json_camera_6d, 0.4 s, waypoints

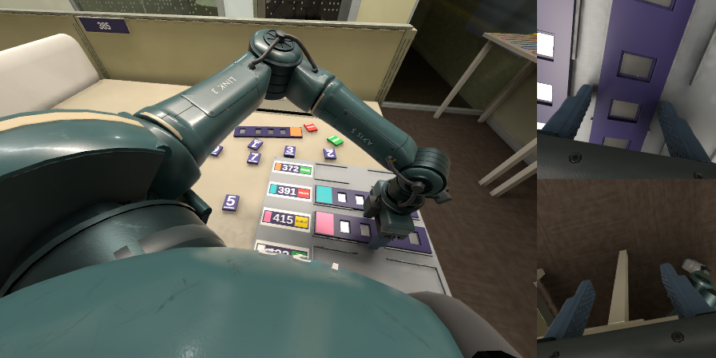R 570 144 338, 1 65 76, -18 75 -64, 72. L 251 122 466, 2 64 77, -18 76 -63, 72. Base. Head 42 49. Camera 461, 0 -65 -76
{"right": {"position": [0.570, 0.144, 0.338], "rotation": [0.984, 0.130, -0.121, -0.177, 0.749, -0.638], "gripper": 0.072}, "left": {"position": [0.251, 0.122, 0.466], "rotation": [0.983, 0.127, -0.131, -0.182, 0.757, -0.627], "gripper": 0.072}, "base": [0.000, 0.000, 0.000], "head": [0.736, 0.864]}

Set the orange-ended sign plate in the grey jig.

{"right": {"position": [0.570, 0.144, 0.339], "rotation": [0.984, 0.130, -0.121, -0.177, 0.749, -0.638], "gripper": 0.072}, "left": {"position": [0.246, 0.101, 0.453], "rotation": [0.984, 0.124, -0.128, -0.177, 0.757, -0.628], "gripper": 0.072}, "base": [0.000, 0.000, 0.000], "head": [0.734, 0.863]}
